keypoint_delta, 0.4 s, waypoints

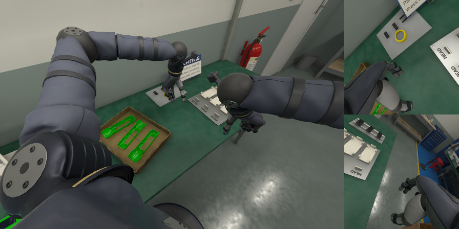R 222 370 267, -3 100 -3, 94 3 34, 60, tips 15 9 125, 24 84 126, 6 84 125, -10 40 66, -21 39 59. L 30 424 481, 29 83 -47, 57 -54 -62, 71, tips 15 -5 124, 24 -91 125, 6 -90 125, -10 -41 66, -21 -39 59. Base. Head 37 48. Camera 544, 0 74 67, 100 0 0

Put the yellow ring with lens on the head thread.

R500500500496500498504500501t500500500i500500500m500500500r500500499l500500500 L477517567486564584447502557t500499500i500503500m500502500r500500501l500500500 B500500500
